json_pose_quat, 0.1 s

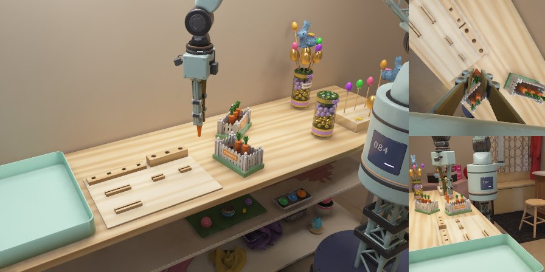R 600 -431 946, 1 0 -100, -71 -71 -1, 23. Base. Camera 1193 645 1543, -43 -76 -48, -87 50 0
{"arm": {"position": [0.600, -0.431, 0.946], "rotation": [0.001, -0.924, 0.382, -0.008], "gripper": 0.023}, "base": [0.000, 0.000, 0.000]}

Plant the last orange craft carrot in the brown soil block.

{"arm": {"position": [0.567, -0.418, 0.951], "rotation": [0.001, -0.891, 0.454, -0.001], "gripper": 0.019}}
